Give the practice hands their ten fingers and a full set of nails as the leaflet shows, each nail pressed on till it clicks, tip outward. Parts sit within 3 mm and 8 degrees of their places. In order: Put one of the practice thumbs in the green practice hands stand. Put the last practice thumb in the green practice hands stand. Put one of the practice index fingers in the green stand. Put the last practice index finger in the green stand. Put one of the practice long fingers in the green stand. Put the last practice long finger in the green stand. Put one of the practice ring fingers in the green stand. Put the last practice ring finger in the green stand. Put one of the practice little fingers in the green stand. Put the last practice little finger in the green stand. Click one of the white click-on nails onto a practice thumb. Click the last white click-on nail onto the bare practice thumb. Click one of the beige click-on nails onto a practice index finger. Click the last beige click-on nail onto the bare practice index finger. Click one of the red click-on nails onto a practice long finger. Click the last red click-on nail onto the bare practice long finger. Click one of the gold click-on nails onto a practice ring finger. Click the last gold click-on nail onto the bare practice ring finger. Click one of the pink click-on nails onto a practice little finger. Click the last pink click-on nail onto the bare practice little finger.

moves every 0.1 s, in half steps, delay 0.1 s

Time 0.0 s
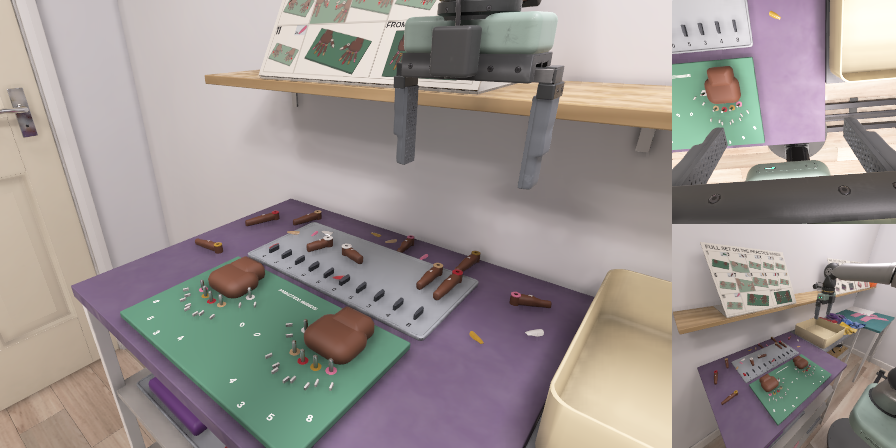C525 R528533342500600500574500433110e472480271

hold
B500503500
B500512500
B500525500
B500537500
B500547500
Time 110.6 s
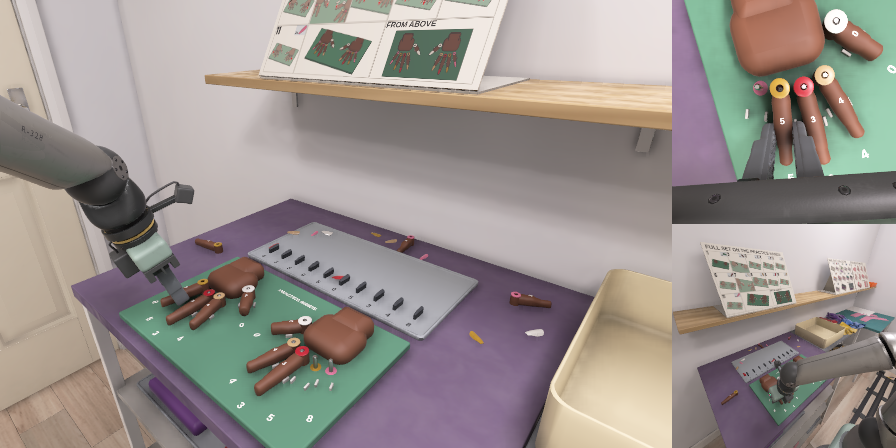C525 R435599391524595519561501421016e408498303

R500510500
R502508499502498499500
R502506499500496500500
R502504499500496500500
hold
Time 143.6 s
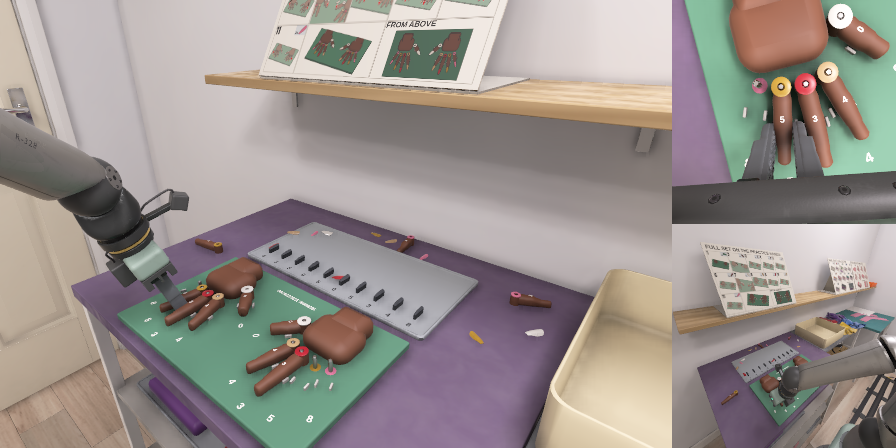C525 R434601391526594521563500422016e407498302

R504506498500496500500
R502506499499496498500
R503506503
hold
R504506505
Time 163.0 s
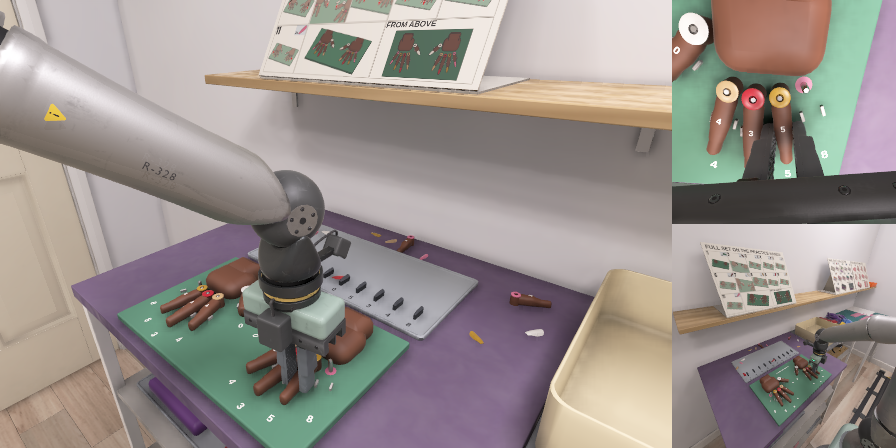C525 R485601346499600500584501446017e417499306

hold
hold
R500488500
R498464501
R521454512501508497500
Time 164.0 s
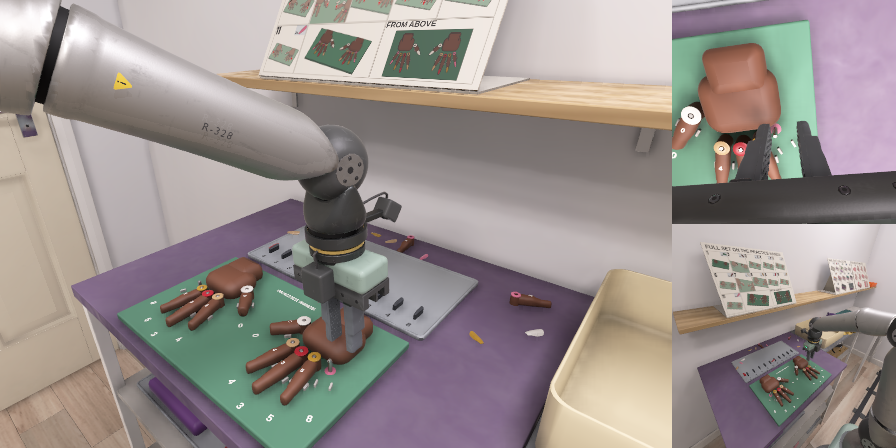C525 R506592356506600499565495424024e431502317

R612502553502546486500
R613500550502546486500
R613506550502544486500
R611514551505542487500
R602520546505540487500
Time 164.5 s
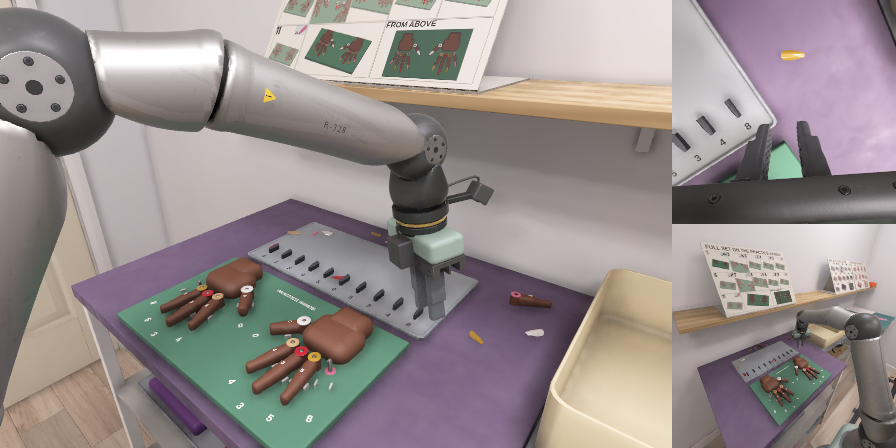C525 R537592371516599495527491404024e452515334

R585522538505534487500
R573518535506528489500
R571510531507526490500
R574502532506528489500
R582492535506532489500
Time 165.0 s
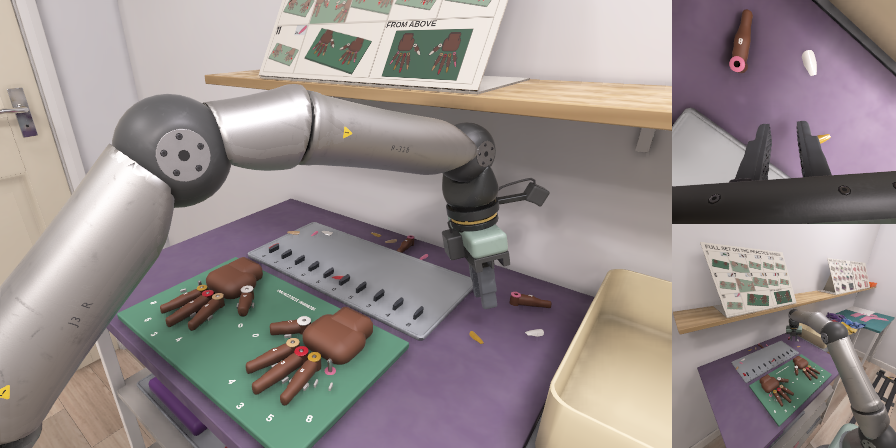C525 R559596381524597494496495400024e466531345

R580492536506530489500
R563504527505522491500
R540512519504516494500
R521510508
R506504504
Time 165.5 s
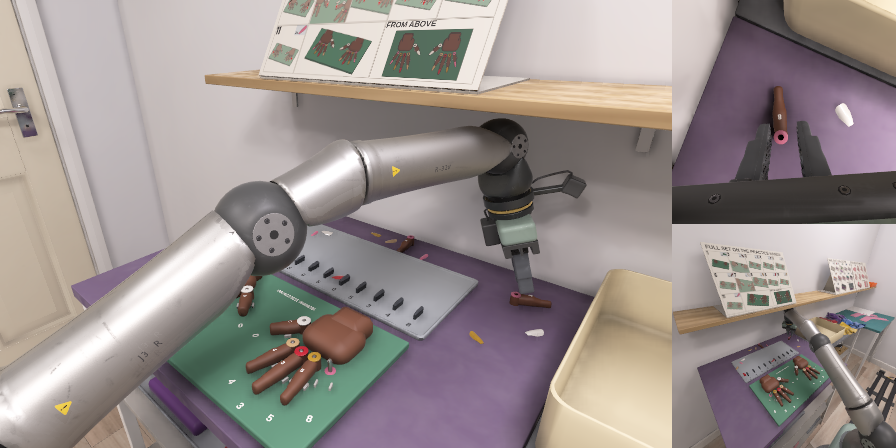C525 R575597389529595492474500404024e480552350

hold
hold
R504516498
R506532499
R508534499
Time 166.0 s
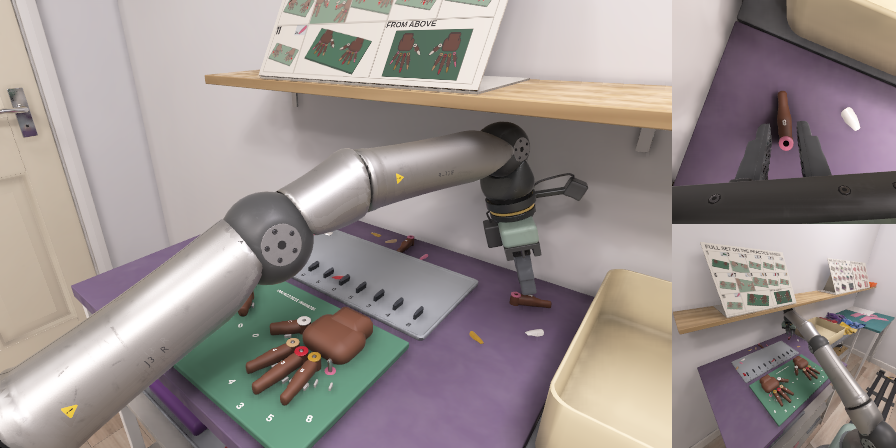C525 R576600389530595492474500403024e480553350

R505524498
R504514498
R503504501502500499476
R500500500
R499500498500500500500
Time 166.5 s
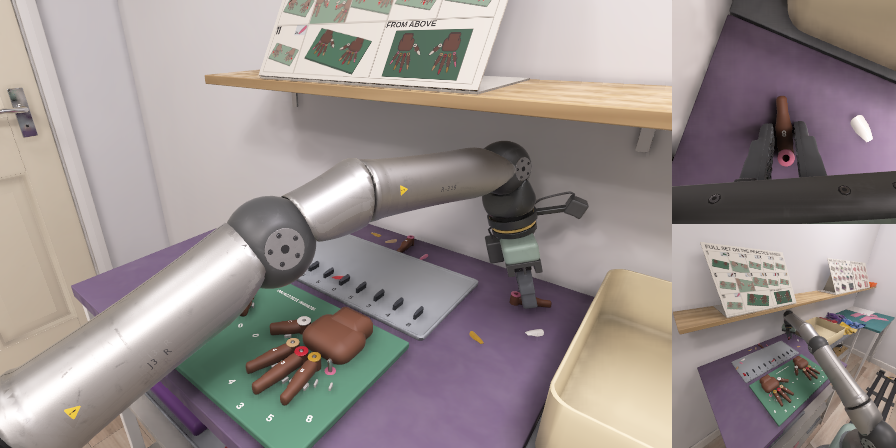C525 R577604389530595493474501403014e480553350

R500500500
R500496500
R500476500
R494460496500506500500
R460468474504538505500
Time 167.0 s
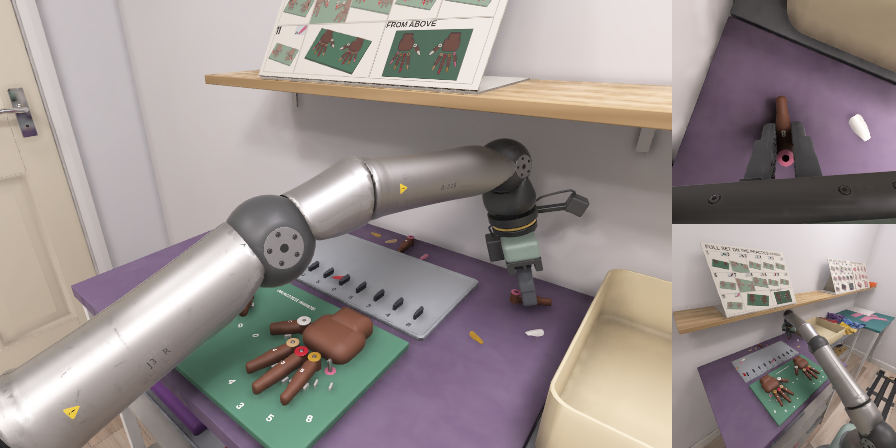C525 R577600389530595492473501404014e480553350

R423482451509574511500
R403490441509590511500
R402498439504594509500
R400498438499594507500
R401500437496596506500
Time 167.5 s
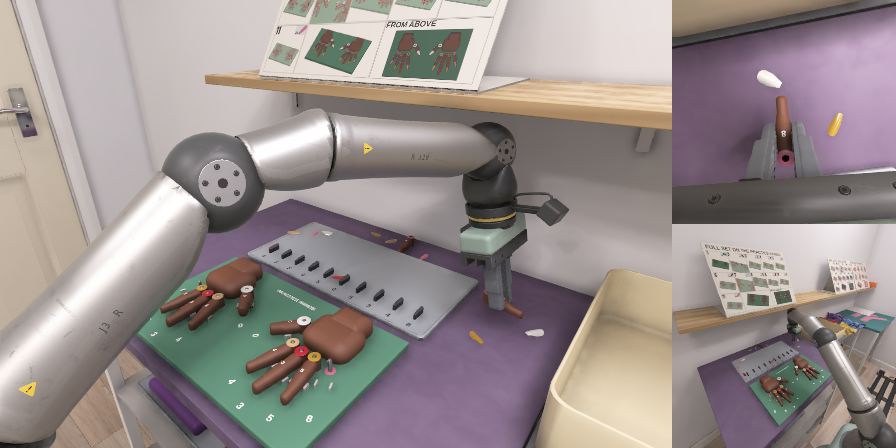C525 R555597374513598482416502446014e463531349

R402500439491594504500
R407500441488590503500
R424508453487572501500
R445518466489552500500
R468530482493532499500
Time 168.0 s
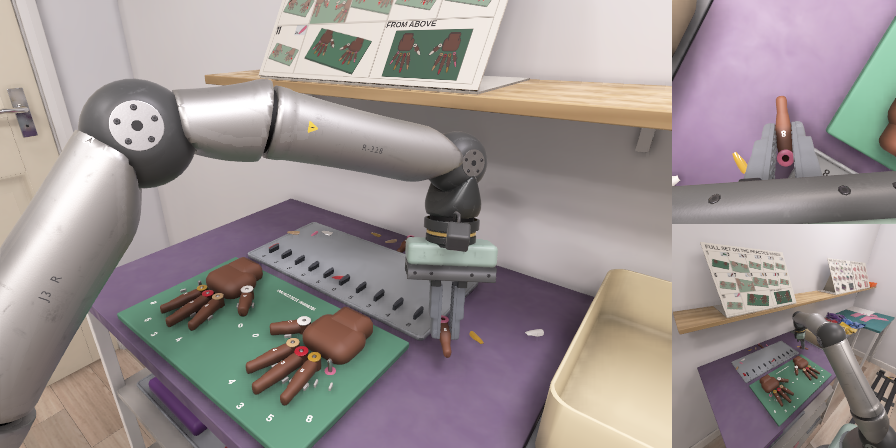C525 R531598359493596472402499522014e451522349

R485534491496514500500
R497526497
hold
R500500500
hold
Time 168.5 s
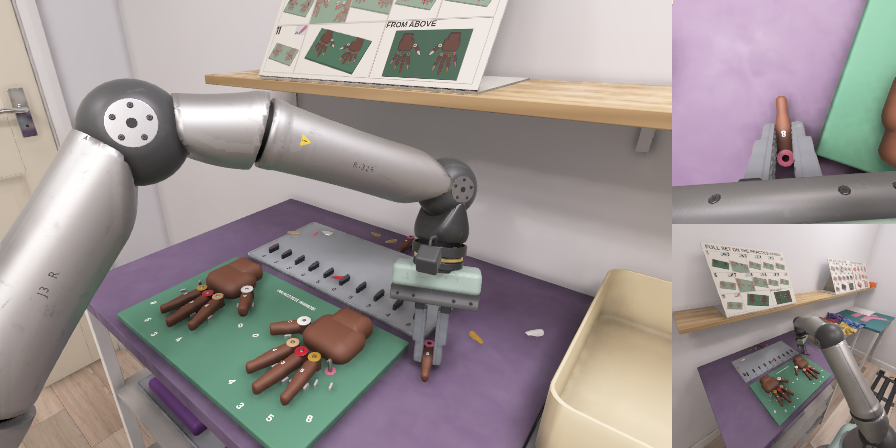C525 R528604357490595470405500532014e451523350

R500500500500500500515
R500500500500500500507
R500498500
R502482505
R503464512502498499500
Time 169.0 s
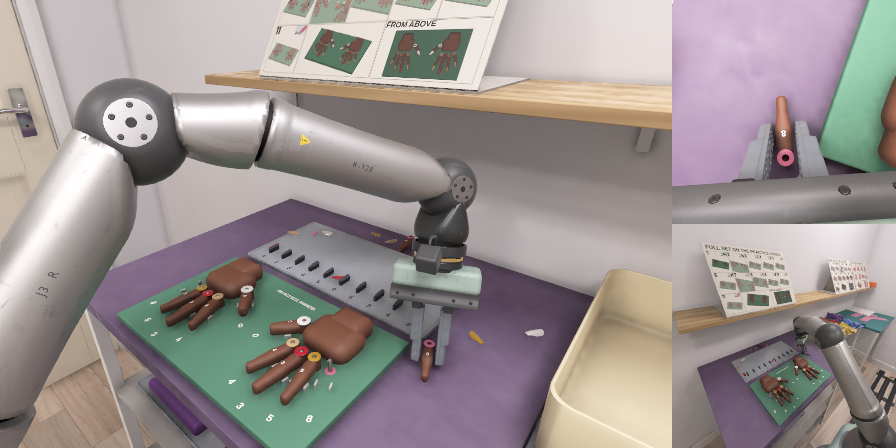C525 R528601358490595470405500532021e450523350

R503468507505476506500
R500482500510448513500
R500492496514434516500
R498490495515430518503
R498494496515420518500
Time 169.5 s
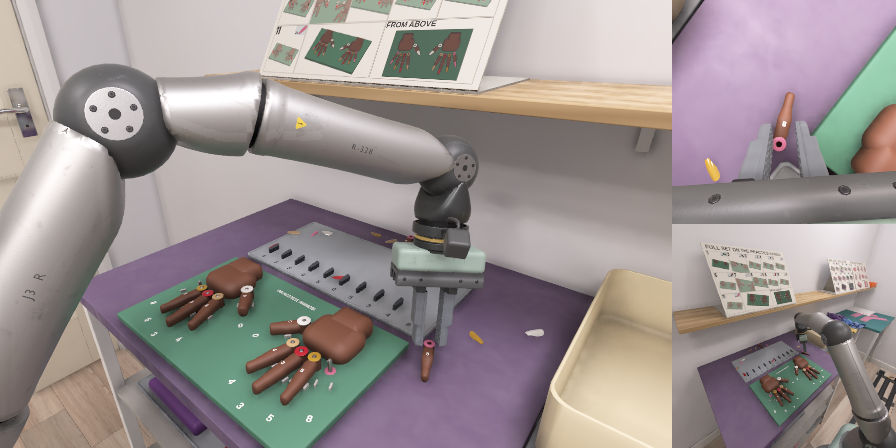C525 R528597358492597475402488485024e450519344

R498496496517408519500
R498498496517400519500
R501500497516398517500
R499498498516396515500
R499498498515396513500
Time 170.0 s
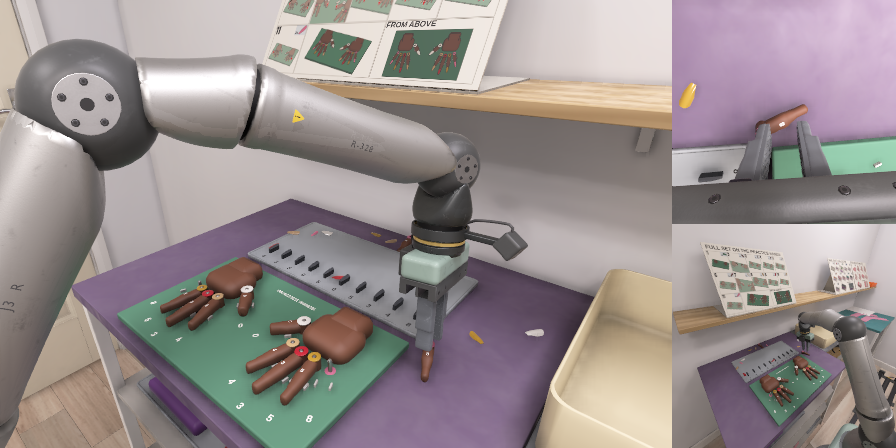C525 R528596357495599484458484411024e450514334

R499498498514396511500
R499500498514396511500
R498498496514398507500
R498498496513396505500
R499496498512396503500
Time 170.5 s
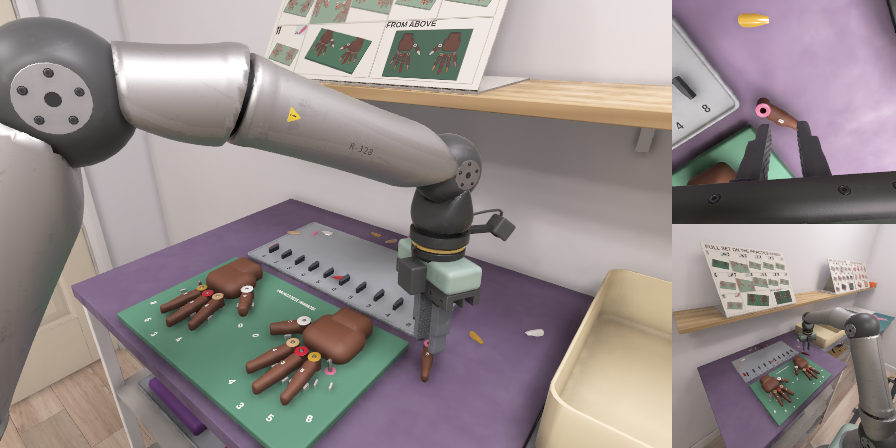C525 R528596357498600494554496416024e450511325

R499498498510400502500
R499502498509418500500
R499506498506442499500
R499506498504468498500
R500502500500488500500
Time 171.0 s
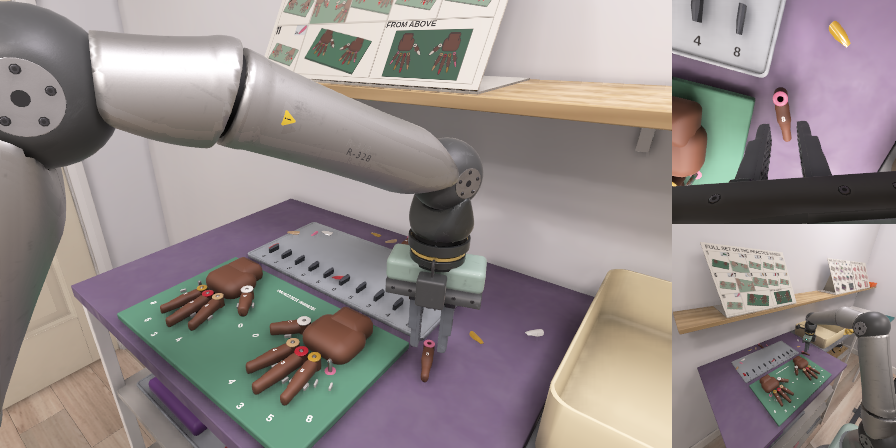C525 R528596356500600500595500468024e450509320

hold
hold
R499516498
R499534498
R499536498
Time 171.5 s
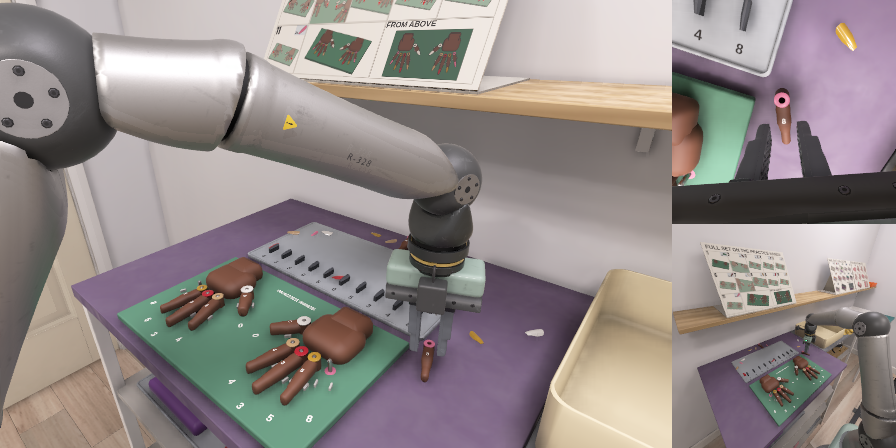C525 R528601356499600500595501468024e451510321

R500526500
R500514500
R500506500502500499476
hold
R500500500500500500500
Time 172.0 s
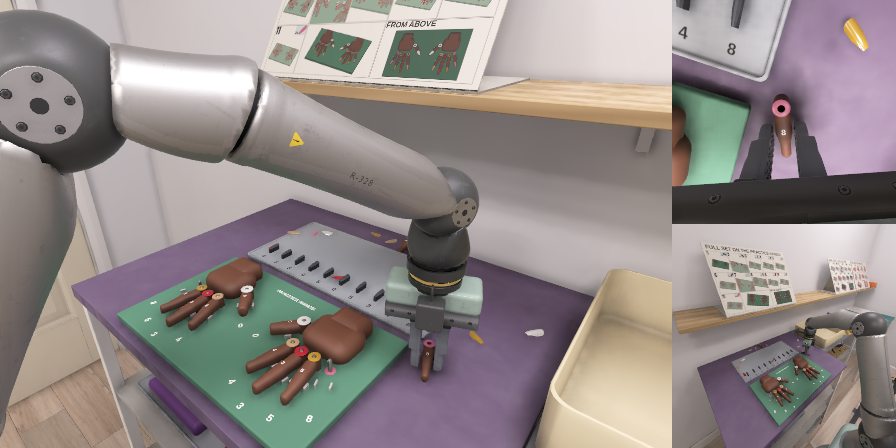C525 R528604356500600501595500468014e452511321

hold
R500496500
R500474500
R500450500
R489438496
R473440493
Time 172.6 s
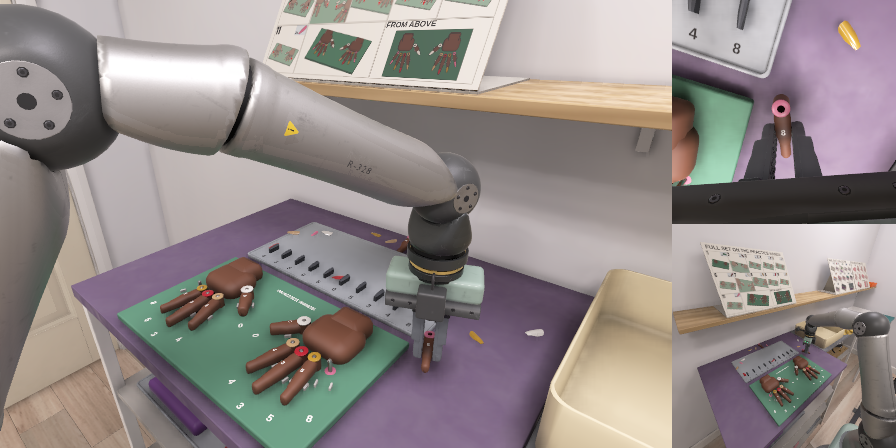C525 R527597356500600500595500468014e449509319

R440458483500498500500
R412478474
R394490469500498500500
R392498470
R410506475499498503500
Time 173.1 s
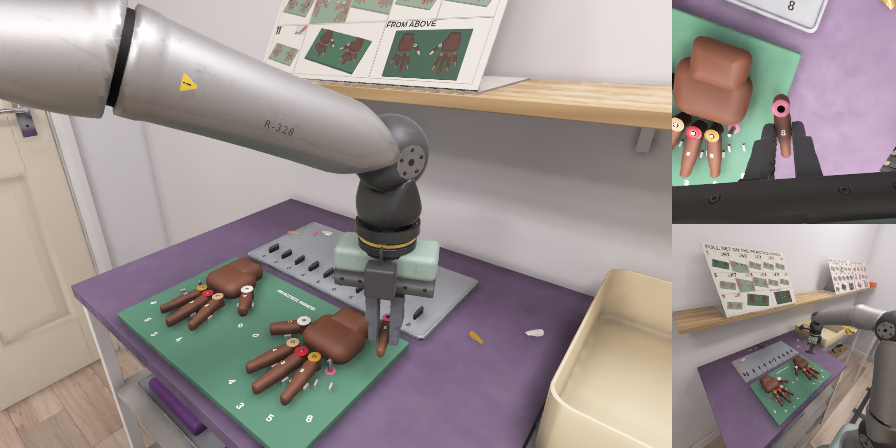C525 R506589349501600501595500469015e427500310

R433514482499498503500
R462526489
R482532495
R496522500
hold
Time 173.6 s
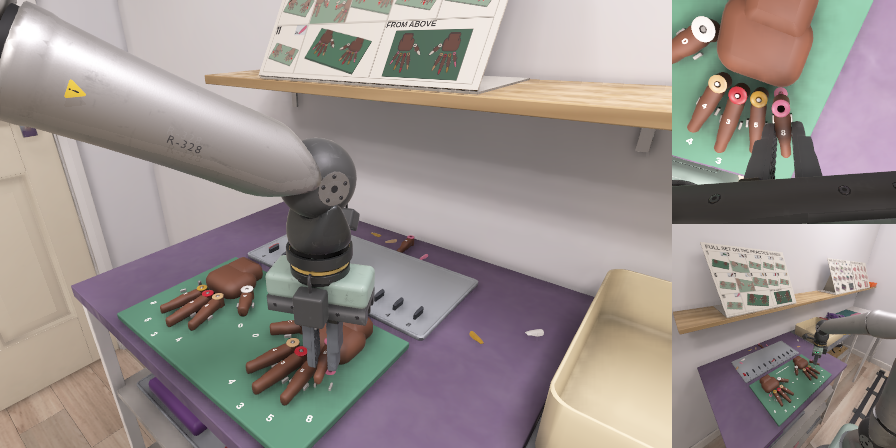C525 R493595346500600500595501470014e420499307

R502500499
hold
hold
R500502500
R500504500
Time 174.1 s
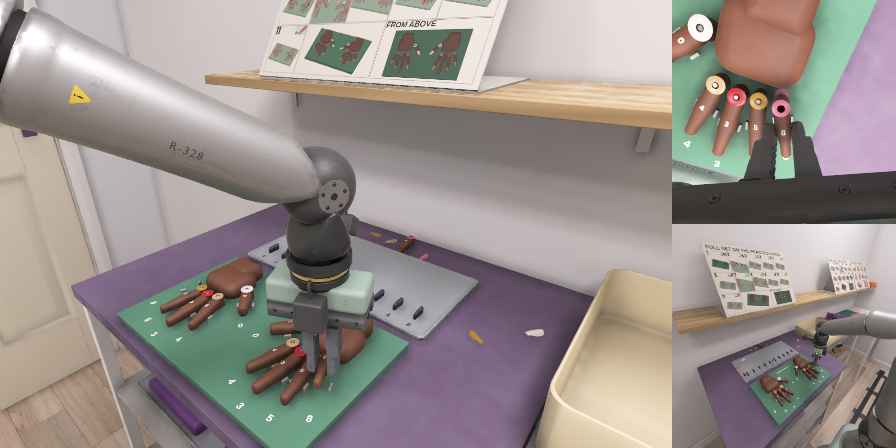C525 R493595346500600500595500470014e420499307

R500506500
R500506500
R500506500
R500508500
R500510500
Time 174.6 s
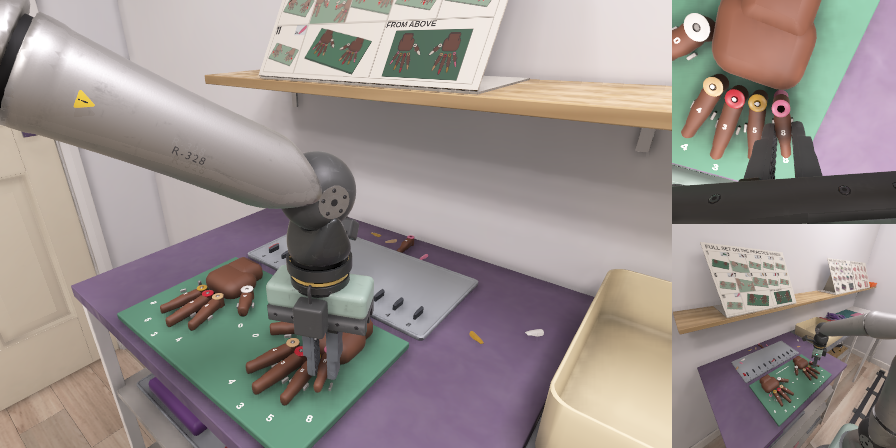C525 R493596346500600501595500470014e421499307

R500514500
R500518500
R500518500
R501514502
R501510502
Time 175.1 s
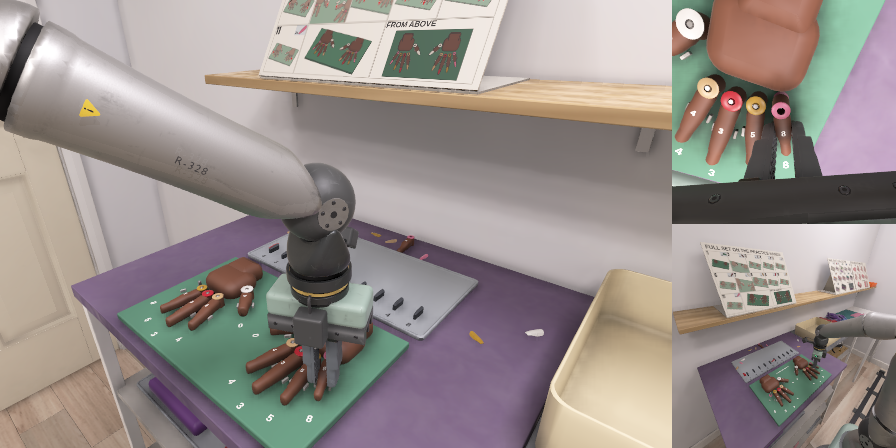C525 R493599345500600500595500470014e422499308

R501512502499502498500
R499512503499506498500
R501500502500500500500
R503500501
R503500501500498500500
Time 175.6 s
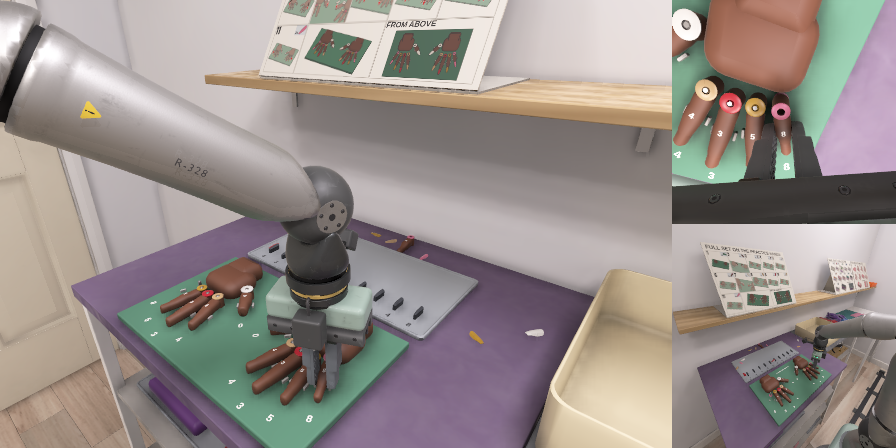C525 R493600345500600500595500470014e422499308

hold
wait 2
R503500501500500500514
R503500501500500500504
hold
hold
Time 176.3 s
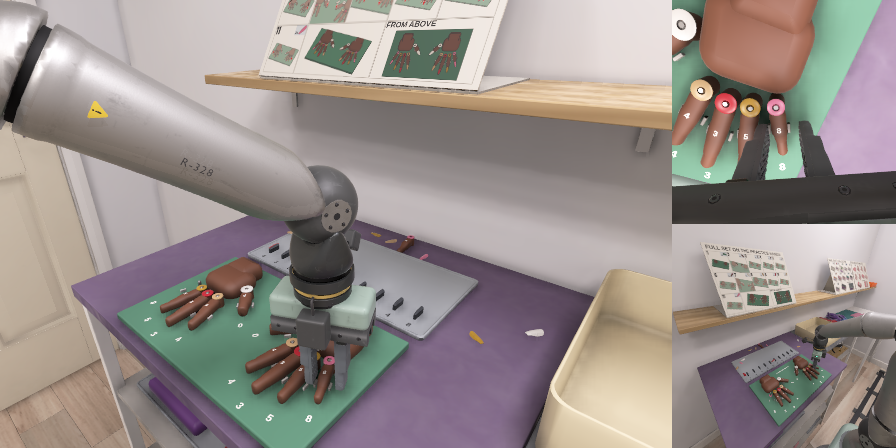C525 R493600346500600500595500470018e423499308

R500496500
R500474500
R504454509
R524462553504506498500
R546480602505512496506
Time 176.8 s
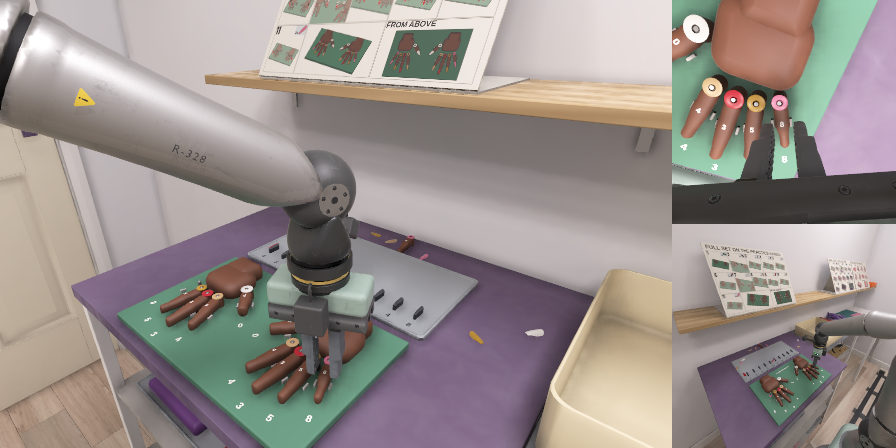C525 R494593348500600500595500469018e423499309

R555494622505514496500
R555498622507514497500
R555502622507512497500
R553504623506512495500
R553516621506514495500
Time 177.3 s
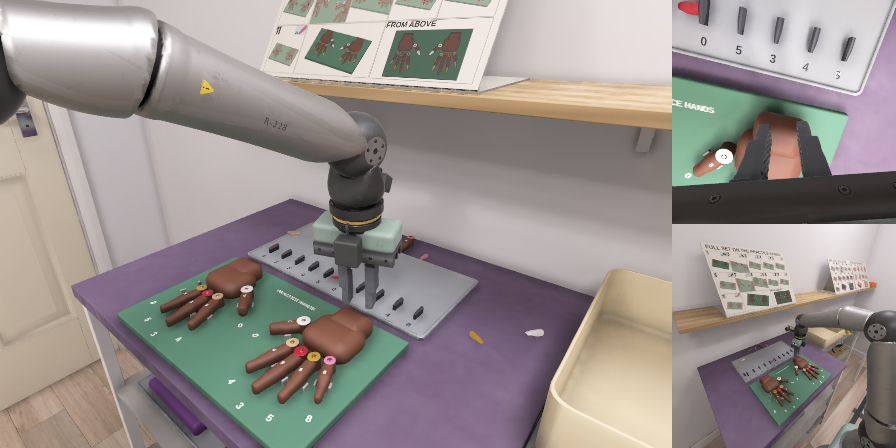C525 R510592384504600506590499457024e442507325

R554526618507514497500
R555530618507512497500
R554526616506512495500
R549518608506512495500
R543508595507510497500
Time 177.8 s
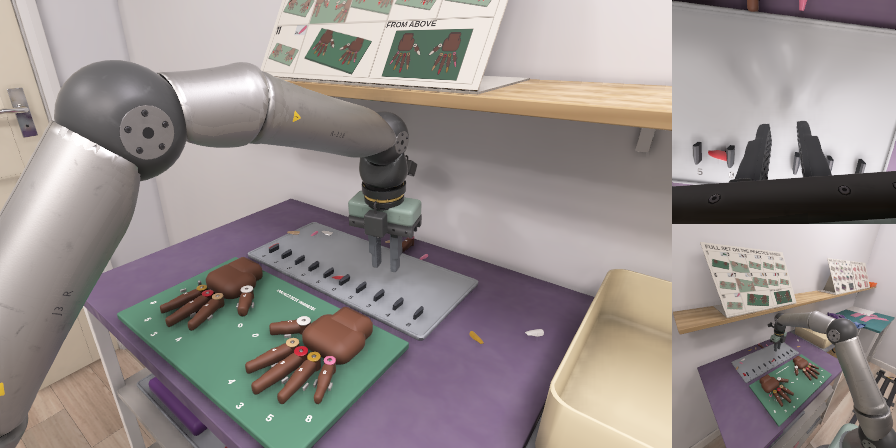C525 R523598413507599510585499447024e457525346

R539500581505508498500
R535498572505508498500
R530494566505508498500
R525492555504506498500
R515496533
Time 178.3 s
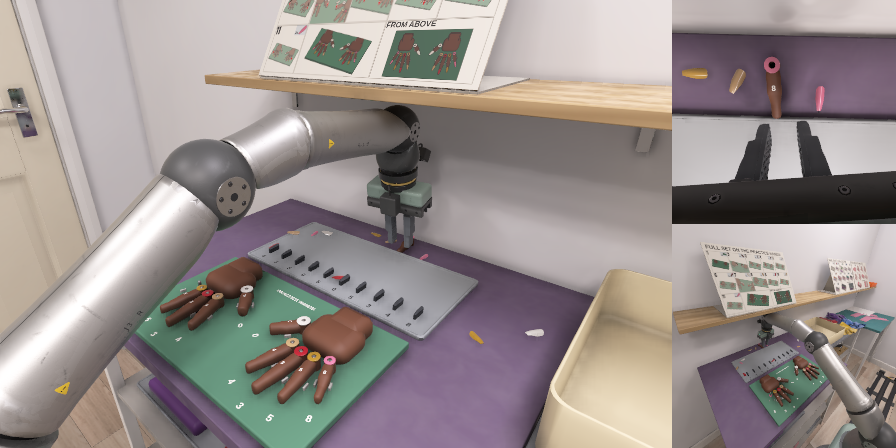C525 R533597435510599514580500440024e466547361

hold
hold
hold
R496498495506502495500
R491496491513502490500
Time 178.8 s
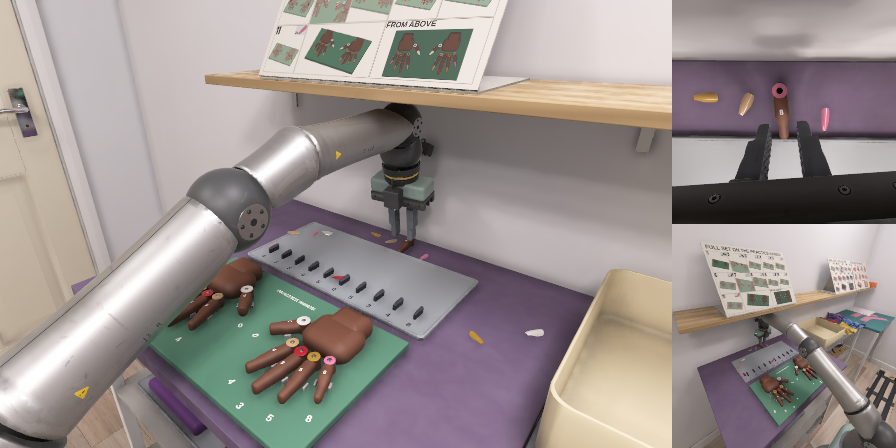C525 R533597437512598515579500439024e465545361

R492492493509500491500
hold
hold
R499498498
hold
